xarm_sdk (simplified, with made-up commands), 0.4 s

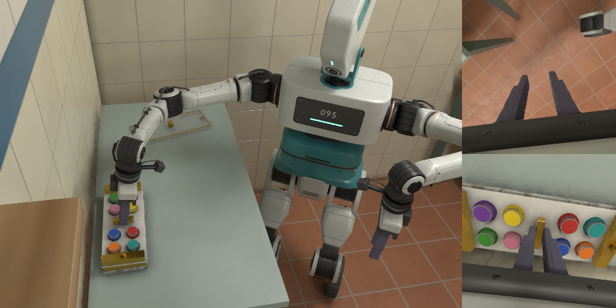R 556 -492 54, 9 -15 -98, 86 50 0, 14. L 449 210 113, 0 0 -100, -100 3 0, 38. Base. Camera 1256 33 1014, -73 -22 -64, -32 94 5
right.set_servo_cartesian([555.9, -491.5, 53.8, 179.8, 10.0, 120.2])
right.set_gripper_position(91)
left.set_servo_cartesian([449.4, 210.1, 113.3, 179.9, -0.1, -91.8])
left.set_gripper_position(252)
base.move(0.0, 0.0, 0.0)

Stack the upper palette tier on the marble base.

right.set_servo_cartesian([555.9, -491.5, 53.8, 179.7, 10.0, 120.3])
right.set_gripper_position(157)
